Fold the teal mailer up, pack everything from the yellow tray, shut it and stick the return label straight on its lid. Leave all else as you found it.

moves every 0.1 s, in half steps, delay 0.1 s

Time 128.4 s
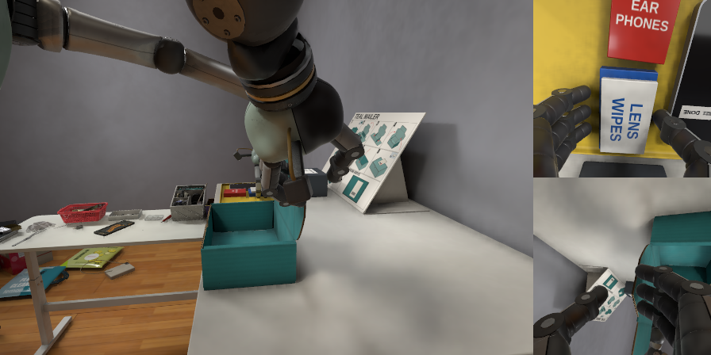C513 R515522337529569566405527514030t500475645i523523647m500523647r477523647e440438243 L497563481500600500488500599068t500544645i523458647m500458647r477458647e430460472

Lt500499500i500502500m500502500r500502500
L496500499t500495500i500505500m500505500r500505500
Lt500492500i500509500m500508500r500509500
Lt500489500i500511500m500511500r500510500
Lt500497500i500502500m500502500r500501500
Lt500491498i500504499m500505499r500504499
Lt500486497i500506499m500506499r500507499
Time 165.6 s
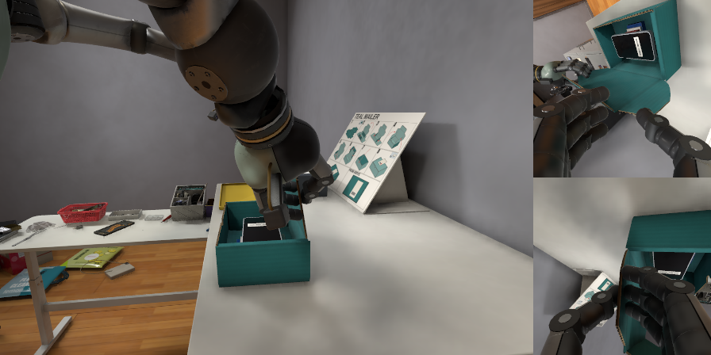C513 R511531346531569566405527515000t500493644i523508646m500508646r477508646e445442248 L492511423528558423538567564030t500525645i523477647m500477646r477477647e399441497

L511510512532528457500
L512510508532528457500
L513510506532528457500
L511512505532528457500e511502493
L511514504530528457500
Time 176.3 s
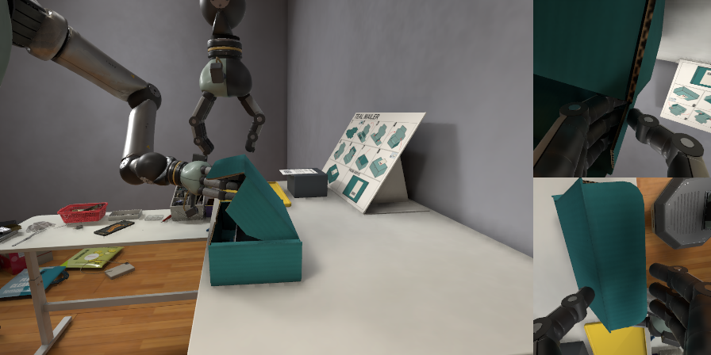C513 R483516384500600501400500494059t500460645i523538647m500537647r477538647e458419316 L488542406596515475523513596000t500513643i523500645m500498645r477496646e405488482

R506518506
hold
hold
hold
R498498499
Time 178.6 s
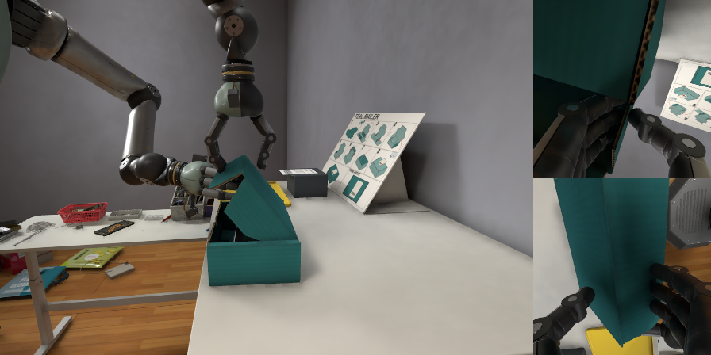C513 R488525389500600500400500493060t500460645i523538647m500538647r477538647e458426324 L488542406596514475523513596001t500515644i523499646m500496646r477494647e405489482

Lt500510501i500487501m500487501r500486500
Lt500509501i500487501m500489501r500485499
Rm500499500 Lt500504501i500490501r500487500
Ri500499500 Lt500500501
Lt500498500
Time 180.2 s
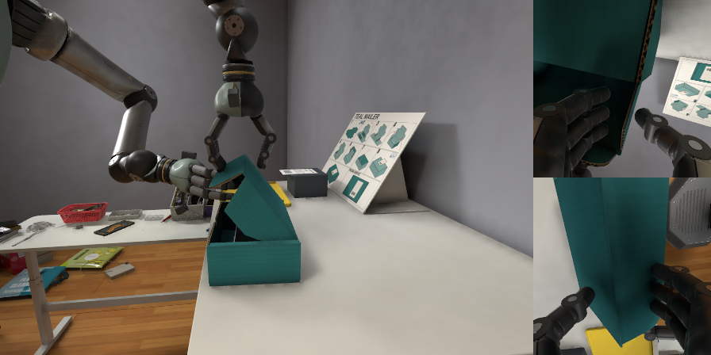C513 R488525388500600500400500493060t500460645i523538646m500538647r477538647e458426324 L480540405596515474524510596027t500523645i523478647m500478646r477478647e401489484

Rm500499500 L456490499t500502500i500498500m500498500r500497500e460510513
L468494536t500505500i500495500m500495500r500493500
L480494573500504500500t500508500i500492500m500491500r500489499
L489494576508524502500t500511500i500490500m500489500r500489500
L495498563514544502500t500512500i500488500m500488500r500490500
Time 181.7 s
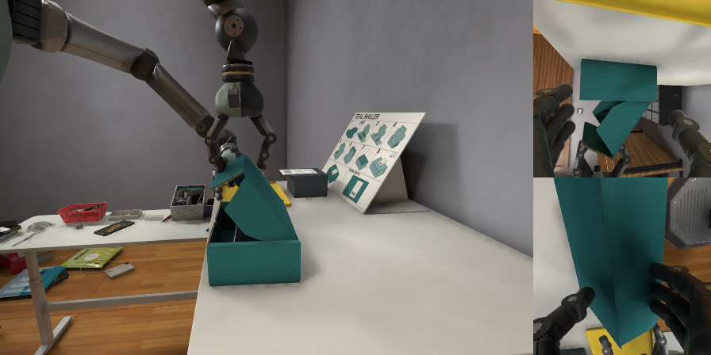C513 R488525389500600500400500493060t500460645i523538646m500538647r477538647e458426324 L485548432524542412597495525106t500562645i523439647m500438647r477439647e402462495

L545520484520558504500
L544518474518556503500r500499500
L541518460515544505500
L537520449511530504500
Ri500501500 L523514438506518500500
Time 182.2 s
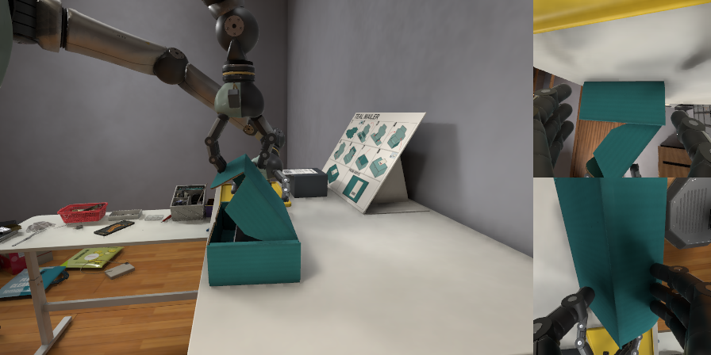C513 R488525388500600500400500493060t500460645i523538646m500538647r477538647e458426324 L496553428484554417598499480110t500564645i523438647m500437647r477437647e432467467

L509506431
Rm500500499 L496500444
Ri500500501 L491498460
Ri500499500m500501500 L489498476
Ri500499500 L487498488
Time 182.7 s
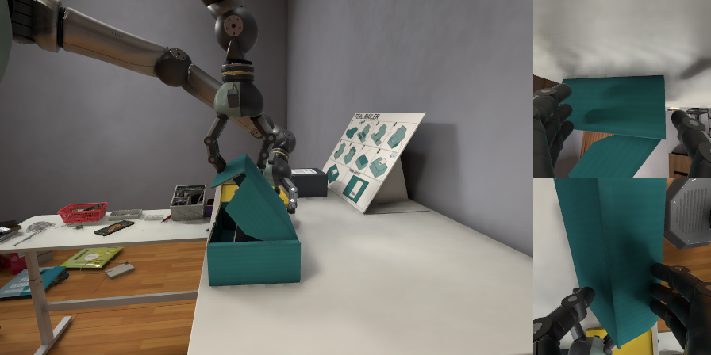C513 R488525388500600500400500493059t500460645i523539647m500537646r477538647e458426324 L499556414477556420596500472110t500565645i523438647m500437647r477437647e438470456

L489498496
hold
hold
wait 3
R497500495
Ri500498500
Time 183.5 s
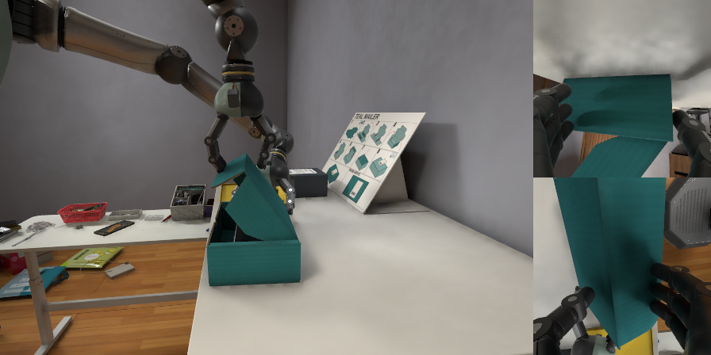C513 R488525388500600500400500493060t500460645i523539647m500539646r477538647e458426324 L497556412477556420596500472110t500565645i523438647m500437647r477437647e437468458

R499500496
hold
hold
hold
R499502498
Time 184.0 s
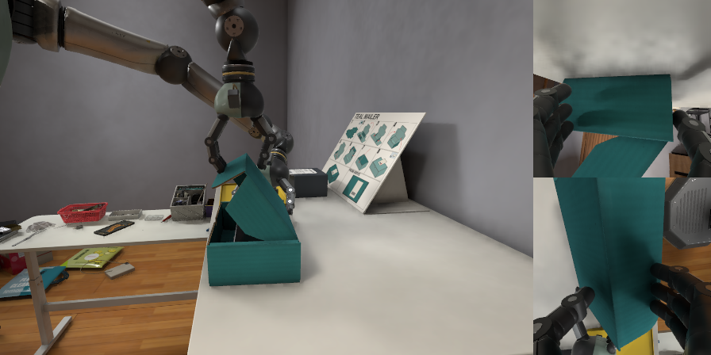C513 R488525388500600500400500493060t500460645i523538647m500539646r477538647e458426324 L497556412477556420596500472110t500565645i523438647m500437647r477437647e437468458

R501506496500502500500
R501512496
R501514498
R499516498
R499518498
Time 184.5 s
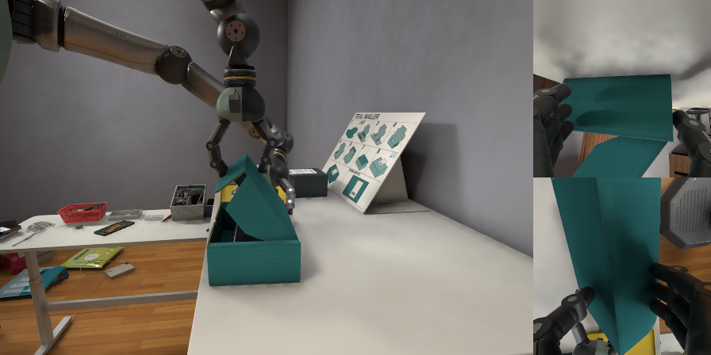C513 R489528388500600500400500494060t500460645i523537647m500539646r477538647e459427325 L497556412477556420596500472110t500565645i523438647m500437647r477437647e437468458

R499522498
R498524499
R497528497
R497530497
R497530497501500498500r500499500
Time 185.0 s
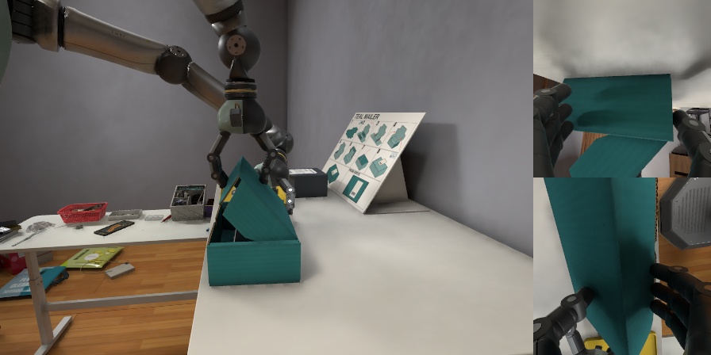C513 R489533388500600500400500494061t500460645i523538647m500539646r477538647e459431325 L497556412477556420596500472110t500565645i523438647m500437647r477437647e437468458

R497530497501500496500i500499500
R492530498502500494500
R489530496500500494500t500505500i500497499m500497500r500497499
R487530496500500492500t500506500i500496499m500496500
R487528496501500490500r500496500
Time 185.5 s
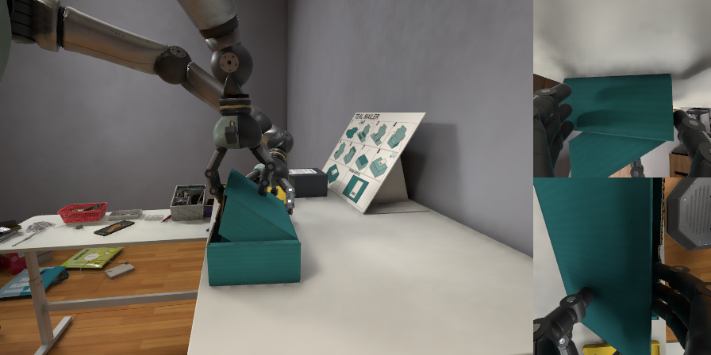C513 R488540388505600500400505494062t500460644i523539647m500540646r477540647e460434325 L497556412477556420596500472110t500565645i523438647m500437647r477437647e437468458

R487526496500500492500i500495500r500496500
R487524496500500492500
R489518496i500497500r500497500
Rt500503501i500498500m500498500r500498500
Rt500503501m500499500r500499500
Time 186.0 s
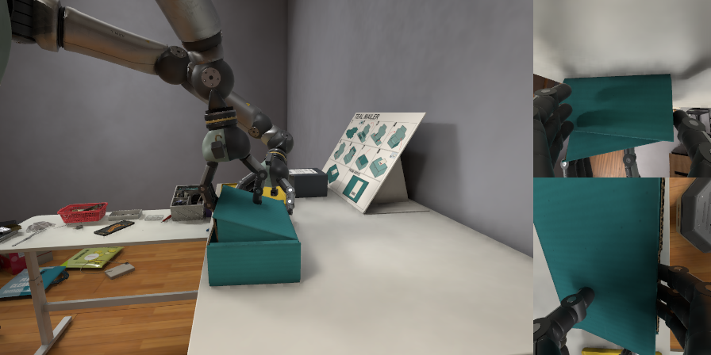C513 R485545388515599501401515494061t500460644i523538647m500539647r477539647e461436324 L497556412477556420596500472110t500565645i523438647m500437647r477437647e437468457

Rt500502501i500499500
Rt500503500
Rt500505500i500497500m500497500r500497500
Rt500508499i500495499m500496499r500496499
R497506497t500507499i500496499
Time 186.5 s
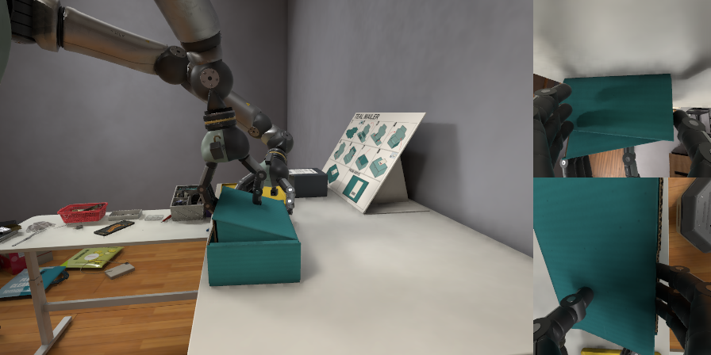C513 R485545388515599501401515494063t500459645i523540647m500540647r477540647e461436324 L497556412477556420596500472110t500565645i523438647m500437647r477437647e437468457

R492508498t500503500i500498499m500498499r500498499
R490510497499500510500t500499501i500501500m500501500r500501500
R492508498499500525500t500499501
R497506497498500533500i500501500 L504498507
R499506498498500533500 L513500525500502500500
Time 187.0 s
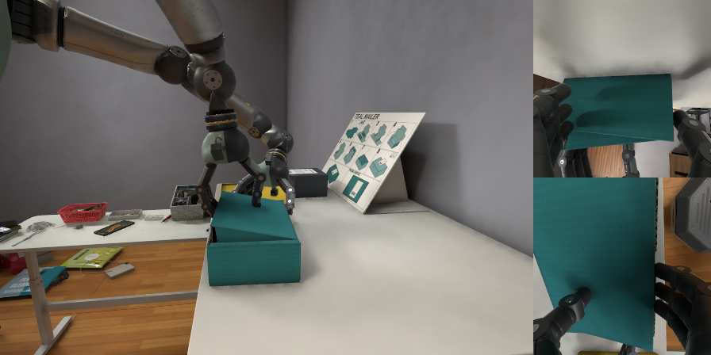C513 R484546388509600500401509494066t500457645i523541647m500541647r477541647e461438324 L497556412477556420596500472110t500565645i523438647m500437647r477437647e437468458

R499506498499500529500 L514500544
R499504498500500521500 L504500562
R497504497500500515500t500502500 L494496567499492504500t500503500i500496500m500497500r500497500
L487492550496474511500t500507500i500492500m500493500r500493500e485496535
R494504494499500502500 L484490537495458517500t500510500i500490500m500491500r500491500e472458585
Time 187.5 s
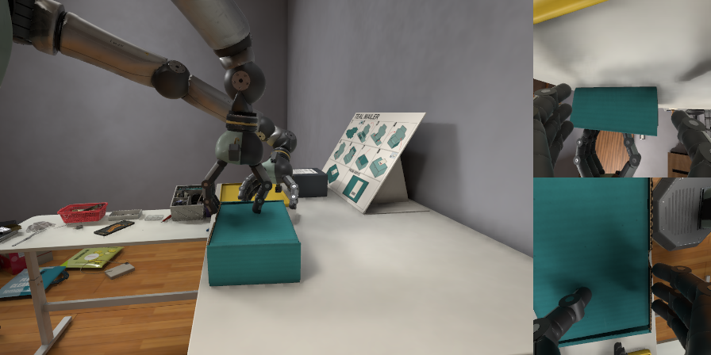C513 R484546388488599499401488494066t500457645i523541647m500541647r477541647e460441329 L500556426477555420596501473111t500565645i523437647m500436647r477436647e437479451

R497490474501500484500 L482486530494452519500i500492500m500492500r500492500e457456600
R506472452502500459500t500503501e520478416 L483488528492450519500e445478590
R518468453503502457500t500501500e515484423 L484482526492448519500t500502500i500499500
R527492475 L480480525493444523500
R525514495499500496500t500499500 L479478529491442522500
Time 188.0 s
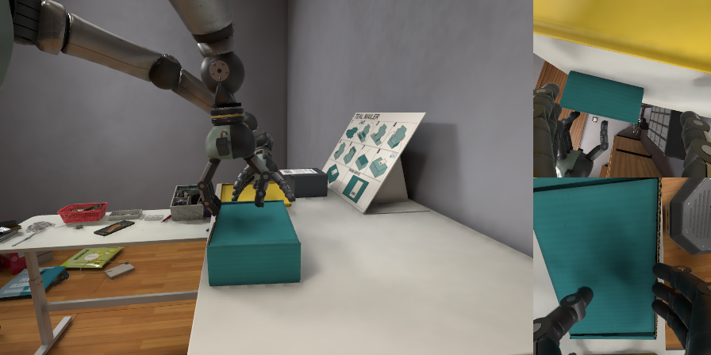C513 R486543382507600500400507494064t500459645i523541647m500541647r477541647e462438316 L498554434503549413598516511126t500575645i523426647m500426647r477426647e423470477

R511522504 L479476529491440522500
R502520501 L477474526491440522500
R497514497 L475470520491442522500
R497496495 L476468518491440522500
R497476495 L476468516489440522500
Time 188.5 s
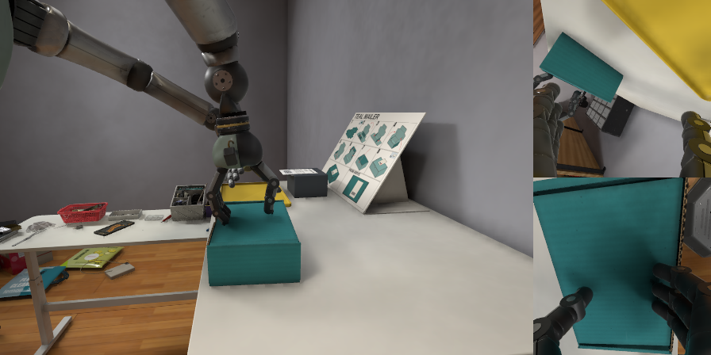C513 R490547381512599500401512494064t500458645i523541647m500540647r477541647e462441317 L493548442539547421572537558126t500576645i523426647m500426647r477426647e393469497

R499468498 L481476513491454516500e448480520
R499480498 L490488505496478507500
R499494498
hold
L499500498500500500500
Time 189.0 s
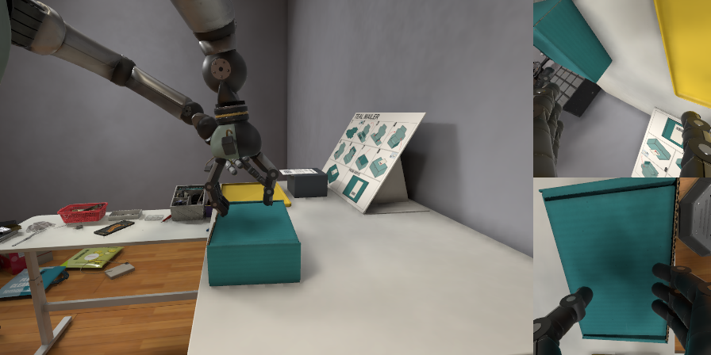C513 R490543381512599500401512494064t500458645i523541646m500540647r477540647e462438316 L490543446559550437540550577126t500576645i523426647m500426647r477426647e381465502

hold
hold
hold
hold
Li500495498r500496498
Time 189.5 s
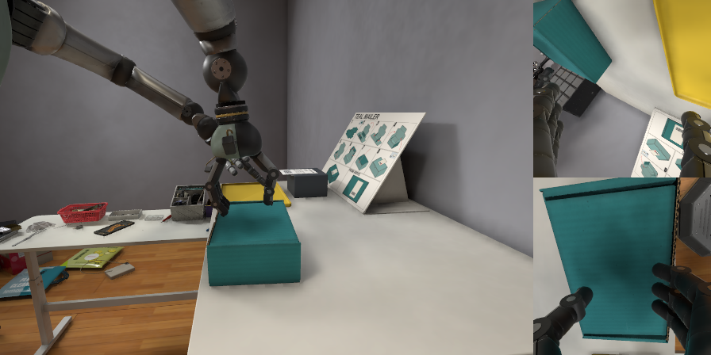C513 R490542381512599500401512494064t500458645i523541646m500540647r477540647e462438316 L490543446560550437540550577126t500576645i523426647m500426647r477426647e381465502

Li500486493r500487493
Li500477486r500477487
Li500481489r500482490
Li500487491r500487491
Li500491493r500493494
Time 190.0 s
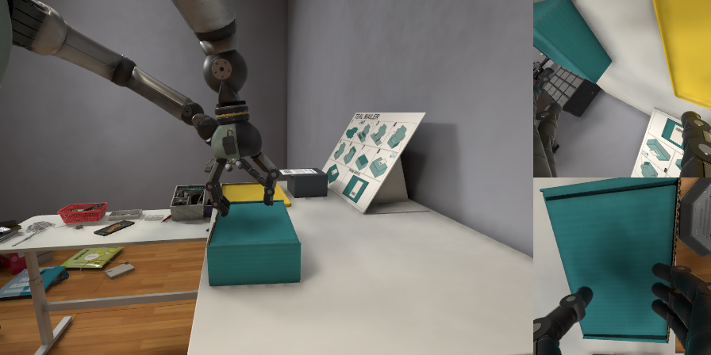C513 R490543381512599500401512494064t500458645i523541646m500540647r477540647e462438316 L490543446559550437540550577126t500576645i523410639m500426647r477409638e381466502

Li500494495
Lr500493494
R499496498t500502500i500498500m500498500r500498500 L498496501t500498500m500502500r500494495
R499482498502500501500t500505500i500495500m500495500r500495500 L496488520498498501500t500495500m500506500
R499466496501500502500t500508500i500491500m500491500r500491500 L495478536496494501500t500492500m500508500
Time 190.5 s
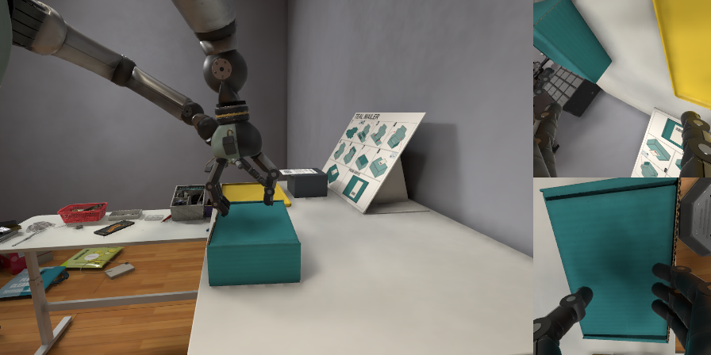C513 R490543381512599500401512494064t500458645i523541646m500540647r477540647e462438316 L490543446559550437540550577126t500576645i523397629m500426647r477401632e381465502

R506466487501500504500t500511500i500489500m500489500r500489500 L493478536489488501500t500490499m500510499
R513474477501500504500t500512500i500488500m500488500r500488500 L494484527483484501500t500490499m500510499
R520484469499500504500t500512500i500488500m500488500r500488500 L495488524480482502500t500492499m500510499
R523492465499500504500t500512500i500488500m500488500r500488500 L495488522480480502500t500493500m500510500
R522498463501500504500t500513500i500488500m500488500r500488500 L495486522480480502500t500493500m500510500
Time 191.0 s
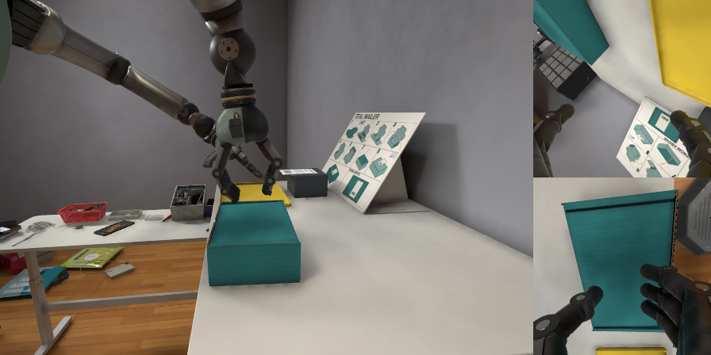C513 R493536377509600501401509494037t500471645i523526647m500526647r477526647e462434312 L489539455566544439530559575103t500562645i523397629m500442647r477397629e375464503

R521500465501500504500t500513500i500488500m500489500r500489500 L495488524481480500500t500493500m500511500
R521500465499500504500t500508498i500496499m500496499r500496499 L495490524479480500500t500493500m500512500
R521500465499500504500t500501500i500499500m500499500r500499500 L497492524479480502500t500492500m500512500
R523500465t500502500i500498500m500497500r500497500 L499494525480482502500t500492500m500512500
R523500465501500504500t500507498i500496499m500496499r500496499 L499496525481482500500t500491500m500512500
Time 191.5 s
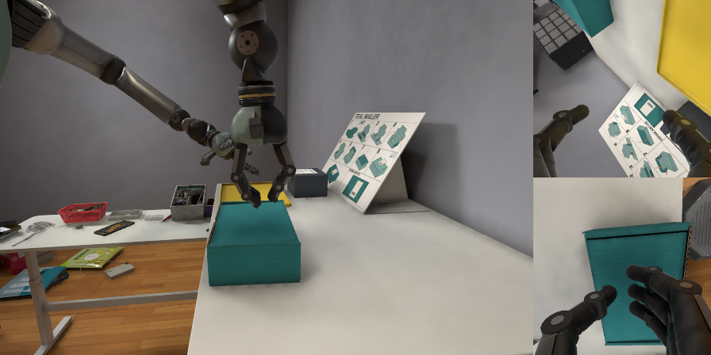C513 R500536368505600500400505494011t500485645i523514646m500514646r477514646e463434307 L489536462576534445515573566078t500553645i523397629m500458646r477397629e371464504

R521500467t500517493i500491497m500491497r500491497 L499498523481480500500t500491500m500512500
R518500470501500502500t500501500i500498500m500499500r500499500 L501500523480480502500t500491500m500512500
R514500475499500502500t500504499i500498500m500498500r500498500 L501502523480480502500t500491500m500511500
R513500477499500502500t500494503i500503502m500502501r500503502 L501506523480480502500t500491500m500505500
R510500480 L502508521481480500500t500490500m500504500
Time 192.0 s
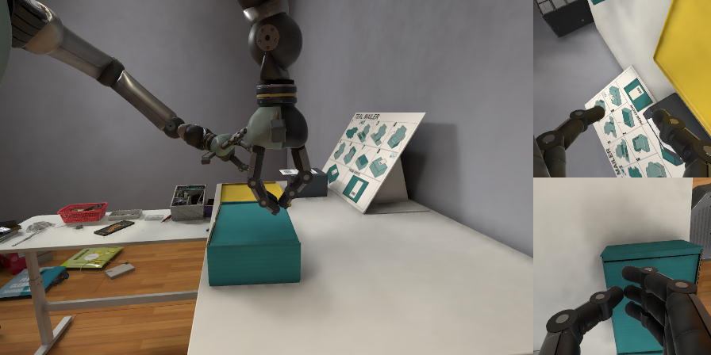C513 R506536360502600500400502494000t500492643i523509646m500510646r477509646e463435304 L489536469584527454502585553049t500542645i523397629m500475647r477397629e369466504

R510500482499500502500 L504510522479480500500t500489500
R507498485 L504510520479480502500t500488499
R506498487 L505510518480480502500t500497499m500505499
R503498490 L504512520481480500500t500489497i500503502m500518494r500502502
Re500496508 L504512520481480500500t500497500i500501500m500499500r500500499
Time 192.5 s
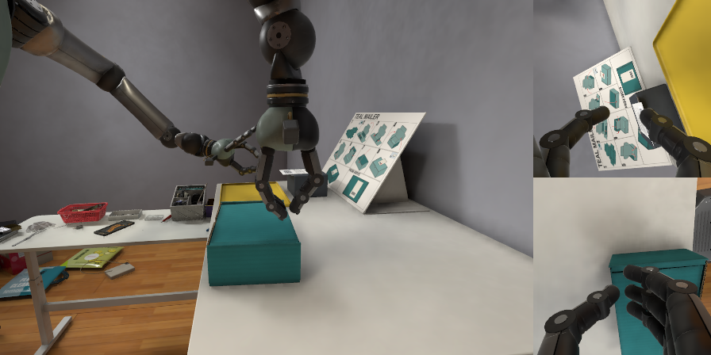C513 R509536356501600500400500494005t500488645i523511647m500510646r477511647e463435303 L491539476592521465492593535031t500528645i523397629m500479646r477397629e369470502

L505512518480480502500t500496500i500499499m500495501
L507512519480480502500t500498501
L507512517480480502500r500498498
L509512517480480502500r500498498
L512512514480480502500
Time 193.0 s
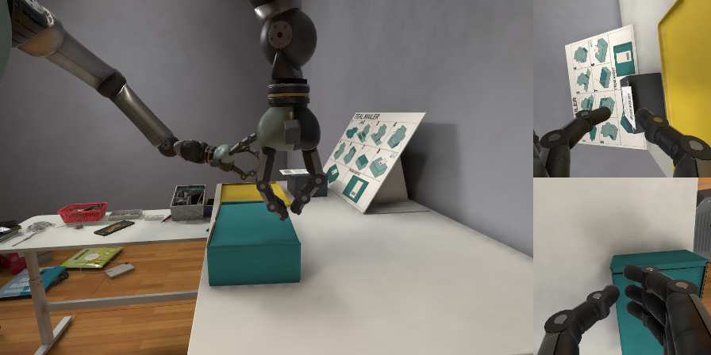C513 R509536356501600500400501494005t500488645i523511647m500511646r477511647e463434303 L493543482596518479485598515026t500523645i523397629m500480646r477401632e371475501

L515512513483480501500
L518512510487486502500r500498498
L524512505491490501500
L524510503
L519508500498498499500r500498498e524514491
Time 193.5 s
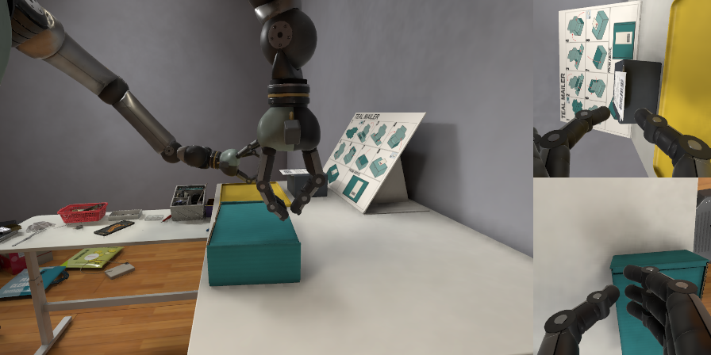C513 R509536356501600500400501494005t500488645i523511647m500511646r477511647e463434303 L498547486598517491483598499026t500523645i523397629m500479646r477403634e373481498

L511502499
Lr500497497
hold
Lr500495496
L499498498
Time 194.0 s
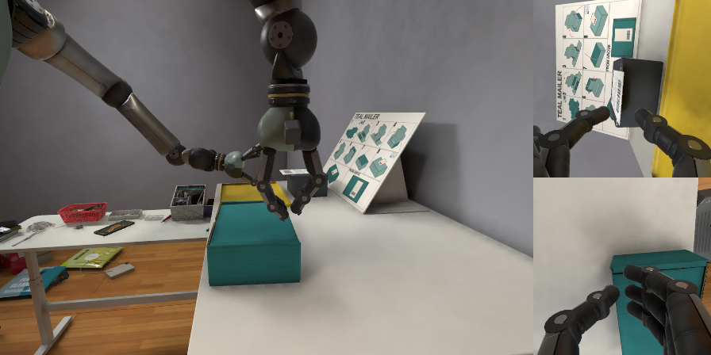C513 R509537356501600500400501494005t500488645i523511647m500511646r477511647e463435303 L501549486598517492483598497026t500523645i523397629m500479646r477405636e376483497

L511500497
L524500497r500496497
L528500496r500496496
L529502494t500499500m500501500
L529500494t500495500m500504500
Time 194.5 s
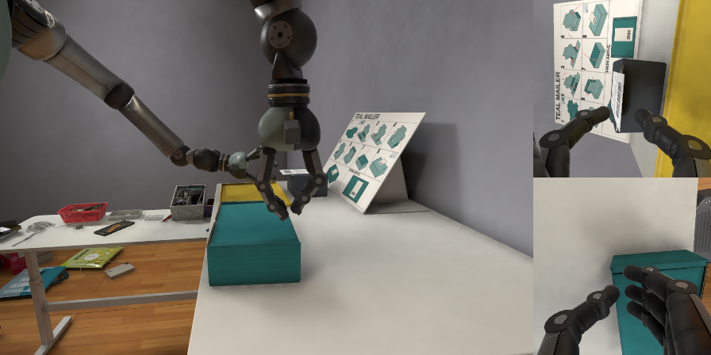C513 R509537356501600500400501494005t500488645i523511647m500511646r477511647e463435303 L506549486598517492483598497026t500523645i523397629m500479646r477400631e379485495

L527498494
L516496496t500495500m500504500
Lt500499500m500501500
L498496499t500495499i500503503m500508498r500503502
Lt500498500i500500501m500502500r500500501
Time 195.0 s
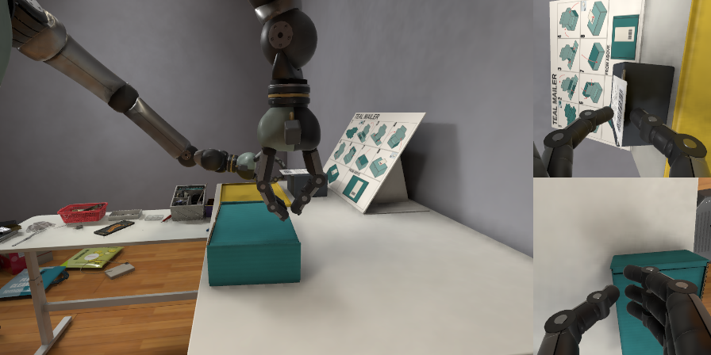C513 R509537356501600500400501494005t500488645i523511647m500511646r477511647e463434303 L511550485598517492483598498017t500518645i523397629m500483646r477397629e383487493

Lt500496500m500503501
Lt500496500m500502501
Lm500503501
Lt500496500m500505500
Lt500496500m500505500
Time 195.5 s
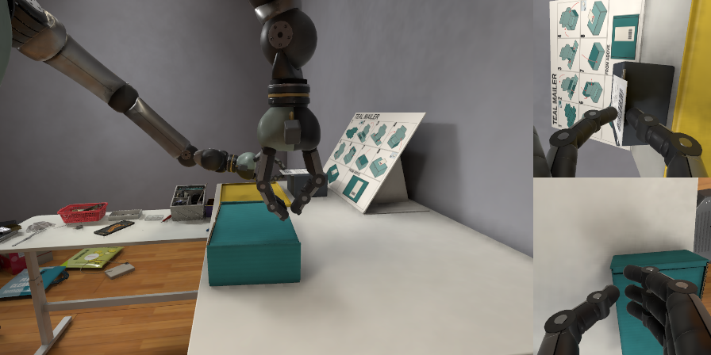C513 R509537356501600500400501494005t500488645i523511647m500511646r477511647e463434303 L511550485598517492483598498007t500513644i523398630m500488647r477398629e383487493

Lt500496501m500505500
Lt500496500m500505500
L499496498t500496500
L497486497t500497498m500507497r500501501
L494472498t500492496i500503502m500514493r500505505
